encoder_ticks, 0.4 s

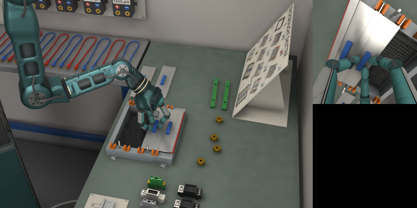R joints 6 -13 111 -26 -60 -141, 377 -81 54, 9 -5 -99, -77 63 -10, 22, tips 0 -22 152, 16 9 150, -15 9 151. Torso joints 829. Base. Camera -22 -1006 1022, 31 69 -66, 90 -44 -4
2118,1905,3311,1748,1362,443,22,0,-22,152,16,9,150,-15,9,151,829,0,0,2048

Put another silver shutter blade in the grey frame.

2120,1904,3327,1753,1350,434,29,0,-24,152,20,12,151,-19,11,152,829,0,0,2048
